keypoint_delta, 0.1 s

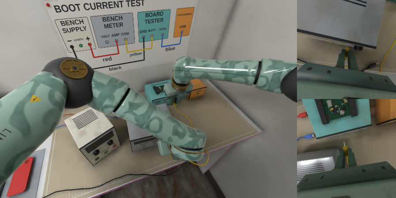R 117 463 430, -4 99 16, 95 -1 32, 11. L 76 507 237, -11 92 39, 97 1 25, 11. Base. Head -5 46. Camera 1378, 0 72 70, 100 0 0

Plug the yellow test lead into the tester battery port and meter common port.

R496502498508499501488500495 L500500501490499500510499505 B500500500 E499500
